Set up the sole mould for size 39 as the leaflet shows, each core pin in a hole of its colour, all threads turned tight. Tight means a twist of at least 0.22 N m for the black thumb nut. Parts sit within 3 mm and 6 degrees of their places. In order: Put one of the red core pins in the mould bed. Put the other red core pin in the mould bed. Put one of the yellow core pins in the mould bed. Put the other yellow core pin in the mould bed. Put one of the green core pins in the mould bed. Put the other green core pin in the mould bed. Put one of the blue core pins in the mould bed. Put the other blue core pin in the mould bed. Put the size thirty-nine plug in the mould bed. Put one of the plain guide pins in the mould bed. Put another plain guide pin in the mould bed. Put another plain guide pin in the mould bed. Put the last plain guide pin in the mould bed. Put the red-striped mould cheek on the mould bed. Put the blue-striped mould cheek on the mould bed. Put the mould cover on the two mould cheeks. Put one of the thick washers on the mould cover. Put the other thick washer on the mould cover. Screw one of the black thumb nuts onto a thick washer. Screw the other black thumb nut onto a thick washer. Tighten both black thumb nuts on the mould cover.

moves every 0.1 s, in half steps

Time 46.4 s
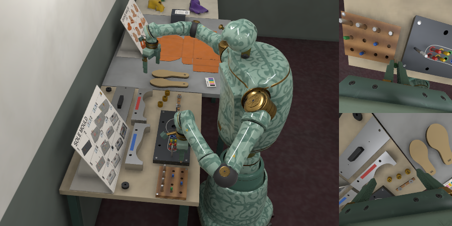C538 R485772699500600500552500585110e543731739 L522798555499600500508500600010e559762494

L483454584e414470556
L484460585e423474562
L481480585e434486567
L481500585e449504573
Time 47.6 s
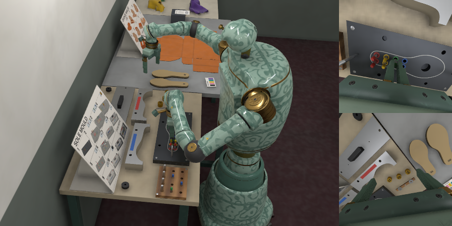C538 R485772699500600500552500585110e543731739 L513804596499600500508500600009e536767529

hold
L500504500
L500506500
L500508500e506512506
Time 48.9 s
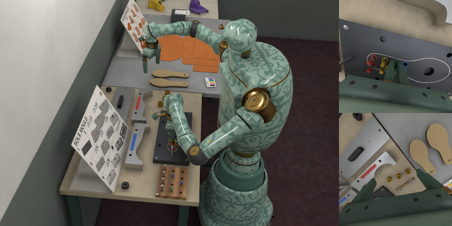C538 R485772699500600500552500585110e543731739 L513809596499600500508500600009e539772530

hold
hold
hold
L501486499
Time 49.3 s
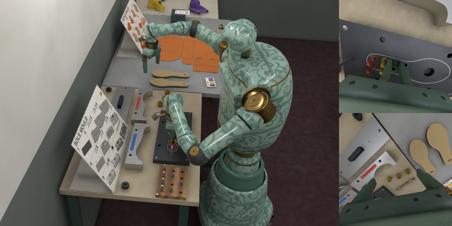C538 R485773699500600500552500585110e543731739 L512809596499600500508500600020e539772531

L503466497
L501444487
L500426472e476440468
L499426449500498500503e487440451
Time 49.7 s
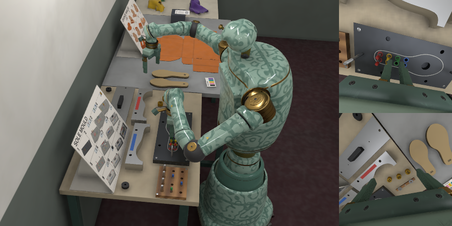C538 R485773699500600500552500585110e543731739 L513798593499600500508500600020e535763526

L500436425e503446431
L500452408e522458421
L499464401e536470418
L500480397e549484422
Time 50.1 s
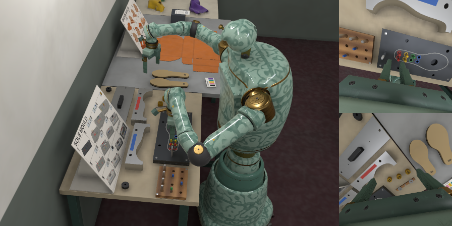C538 R485773699500600500552500585110e543731739 L513786575498600500508500600023e539754510

L500494394e558496426
L500508394e566508433
L499516395e570514443
L499524395e573518451
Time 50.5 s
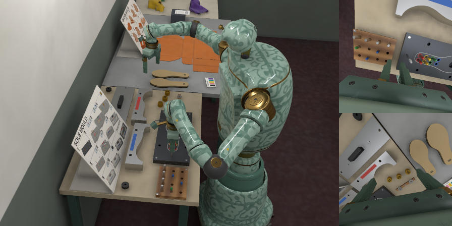C538 R485773699500600500552500585110e543731739 L512787551499600501508499600023e554755495

L499528398e573518459
L500530400e569518467
L500530400e566516472
L499532407e558516481
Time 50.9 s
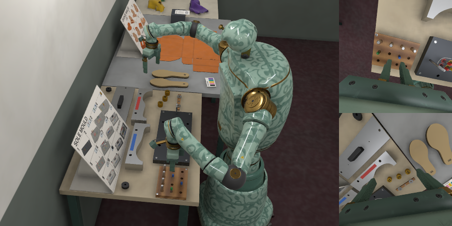C538 R485773699500600500552500585110e543731739 L512794529499600501508499600023e570759487

L499536418
L499542441
L500542472
L501530493
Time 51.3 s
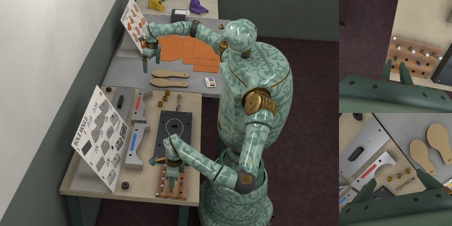C538 R485772699500600500552500585110e543731739 L512803516499600501507499600023e578763486

L500512500
hold
hold
L501500501
L501502501
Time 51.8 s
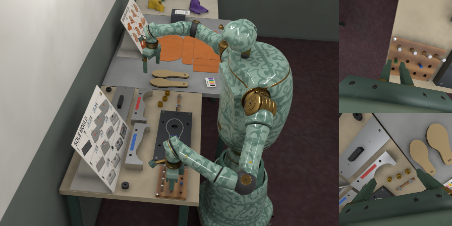C538 R485772699500600500552500585110e543731739 L512804516499600500507500600023e578764486

L500506500500502500500
L500512500
L500522500
L500522500e503520511
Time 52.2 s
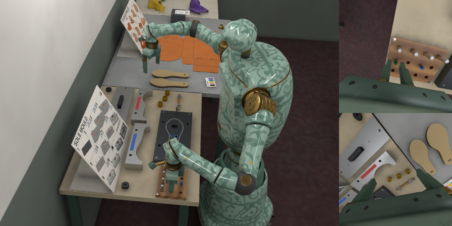C538 R485773699500600500552500585110e543731739 L512808516499600500508500600023e579766487

L501516501
L501510501
hold
hold
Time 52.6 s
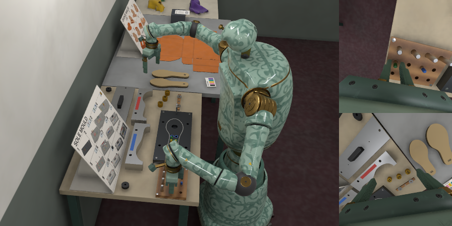C538 R485772699500600500552500585110e543731739 L512810516499600500508500600023e579768489

L500498500500500500477
hold
hold
hold
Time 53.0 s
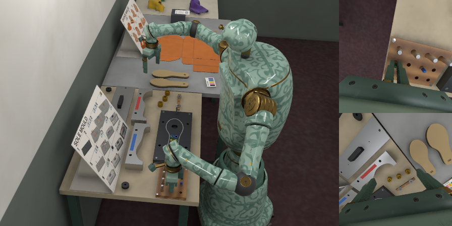C538 R485772699500600500552500585110e543731739 L512810516499600500508500600009e579768489

L501496499
L503480500
L506466508
L514468528
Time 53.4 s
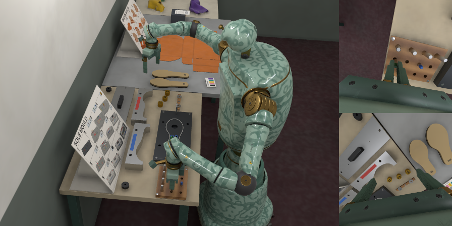C538 R485772699500600500552500585110e543731739 L513805518499600500508500600009e578766487

L526476551
L533480575
L535486590e472502512
L534488597e461508520
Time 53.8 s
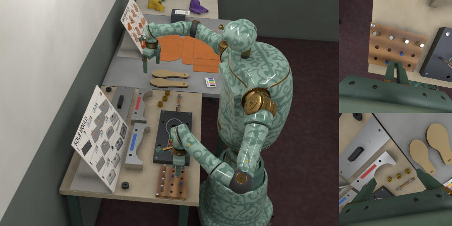C538 R485773699500600500552500585110e543731739 L520802535499600500508500600009e575764487

L530486601e448504528
L521486602e435502535
L515486602e426500545
L510486605e420498556
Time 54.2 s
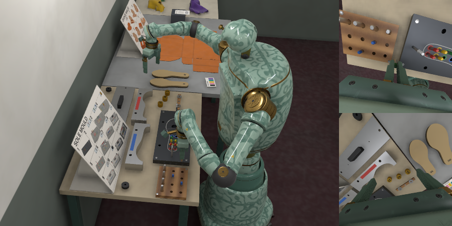C538 R485773699500600500552500585110e543731739 L524799557499600499508501600009e561764495

L504484605e419494566
L496484605e422492575
L490486602e427490580
L484488599e435492584
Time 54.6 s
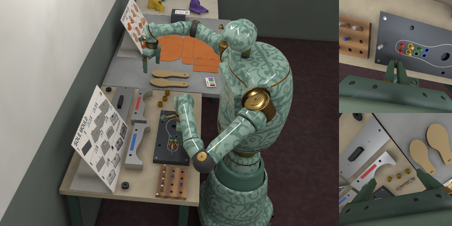C538 R485773699500600500552500585110e543731739 L522796580499600499508501600009e543762511

L480494592e450498583
L483512575e473514571
L485530555e495530554
L490538530e507530530
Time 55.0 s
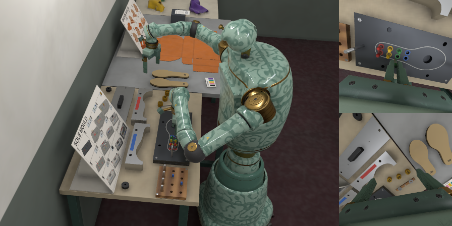C538 R485773699500600500552500585110e543731739 L519800595499600499508501600009e535764526

L496538513e510522510
L500524503
L500506500500500500500
hold
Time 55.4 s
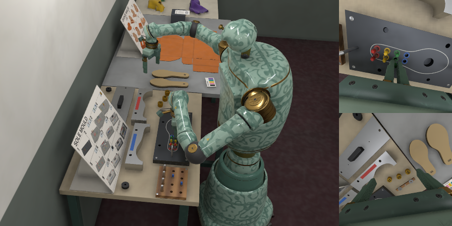C538 R485773699500600500552500585110e543731739 L518804596499600500508500600009e537767528

hold
L499502499
L499506499
L500508500
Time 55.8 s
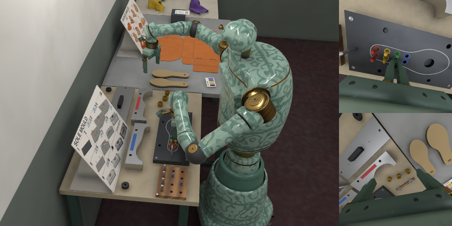C538 R485773699500600500552500585110e543731739 L518805596499600500508500600009e537768528

L500510500
L500512500
L500514500
L500514500
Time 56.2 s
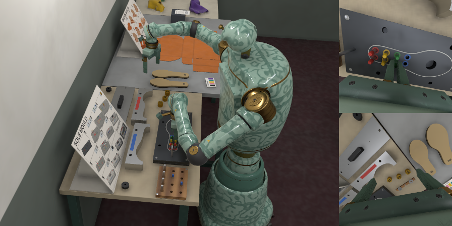C538 R485773699500600500552500585110e543731739 L518808596499600500508500600009e538770528

L500512500
hold
hold
L500502500500500500511
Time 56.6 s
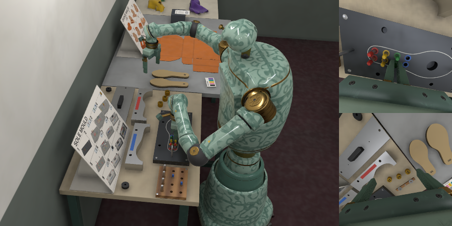C538 R485772699500600500552500585110e543731739 L518809596499600500508500600010e539771528

hold
hold
hold
L501494499
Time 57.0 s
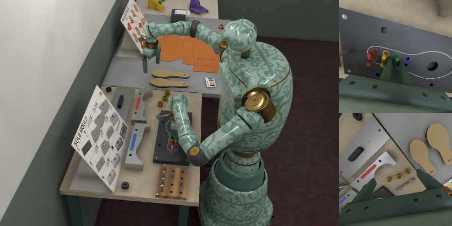C538 R485773699500600500552500585110e543731739 L518809596499600500508500600020e539771528

L503476497
L504454493
L510446479e483458475
L518450459500500500503e497462458
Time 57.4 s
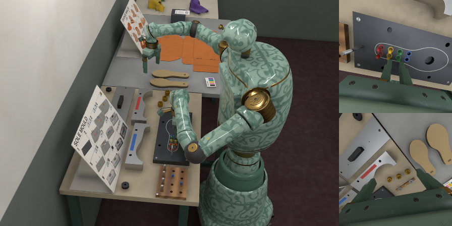C538 R485773699500600500552500585110e543731739 L519799592499600500508500600020e536764525

L526468433e518474433
L527486412e541490415
L521500398e561500409
L511508391e574504410
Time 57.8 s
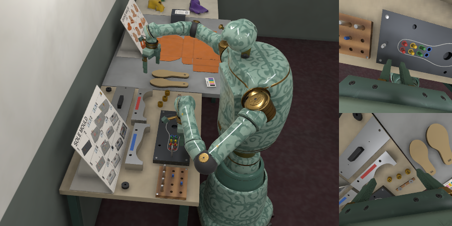C538 R485773699500600500552500585110e543731739 L524797573499600500508500600023e544761508

L499510390e580504418
L489510391e578500431
L476510393e571498444
L465510399e557498458
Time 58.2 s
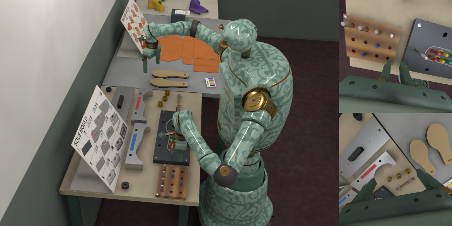C538 R485772699500600500552500585110e543731739 L520799549499600501508500600023e562761493

L462514413e542502474
L464518431e528508488
L475526456
L490532482
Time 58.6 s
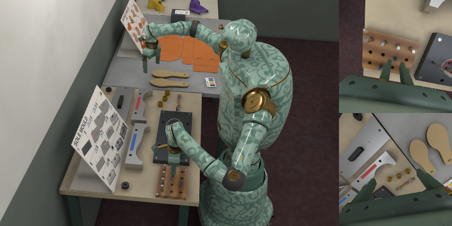C538 R485772699500600500552500585110e543731739 L514804536500600500508500600023e569763490

L497520494
L499506499
hold
hold
L501504501
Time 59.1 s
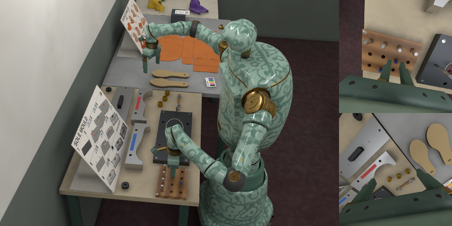C538 R485772699500600500552500585110e543731739 L514806536499600500508500600023e569765490

L501508501
L501516501
L500520500
L500518500
